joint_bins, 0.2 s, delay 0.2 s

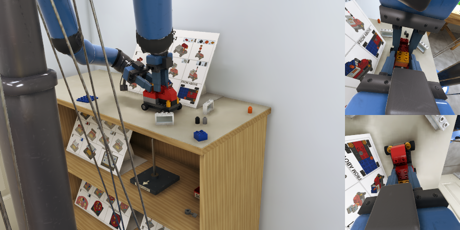R joints -42 23 71 0 -94 130, 449 117 91, 0 0 -100, -100 -3 0, 30. L joints 22 10 64 63 -102 -113, 448 154 89, 2 -93 -37, -100 -2 0, 40. Torso joints 781. Base. Camera -445 -738 458, 69 62 -36, 66 -75 -3

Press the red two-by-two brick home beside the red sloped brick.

128 128 130 128 126 128 0 128 128 128 128 128 128 109 128 128 128 128
